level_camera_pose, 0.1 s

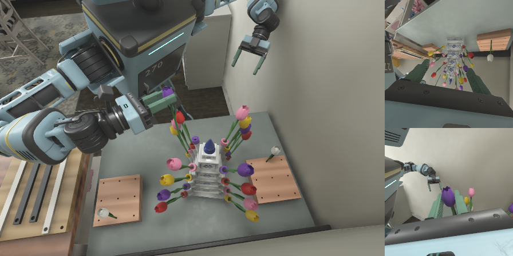R -75 363 325, 84 4 55, 54 -28 -80, 27. L 205 546 640, -45 57 -68, 83 -1 -56, 90. Base. Camera 853, -3 85 53, 100 3 0
R481591331584504555554472420027 L551636410455557432583499444090 B500500500

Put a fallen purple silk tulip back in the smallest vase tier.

R482591332583503555554472420026 L551637410
